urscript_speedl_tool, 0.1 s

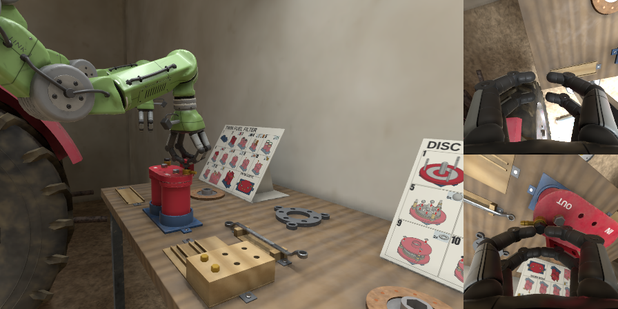R -114 133 759, 6 99 12, -88 0 47, 11, tips 18 -14 131, 18 13 131, -18 6 129, -18 -6 129. L -367 77 1182, 0 100 0, 33 0 -94, 15, tips 19 15 131, 18 -16 131, -18 -15 131, -18 16 131. Base. Camera 1109, 0 14 99, 100 -2 0

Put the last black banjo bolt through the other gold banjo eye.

speedl(in_tool([0.006, -0.036, 0.000, 0.30, -0.01, 2.15]), a=5) # right
rq_move(255) # right
set_thumb([0.000, 0.000, 0.000]) # right
set_index([0.000, 0.000, 0.000]) # right
set_middle([0.000, 0.000, 0.000]) # right
set_ring([0.000, 0.000, 0.000]) # right
speedl(in_tool([0.000, 0.000, 0.000, 0.00, 0.00, 0.00]), a=5) # left
rq_move(224) # left
set_thumb([0.000, 0.000, 0.000]) # left
set_index([0.000, 0.000, 0.000]) # left
set_middle([0.000, 0.000, 0.000]) # left
set_ring([0.000, 0.000, 0.000]) # left
set_base([0.000, 0.000, 0.00])
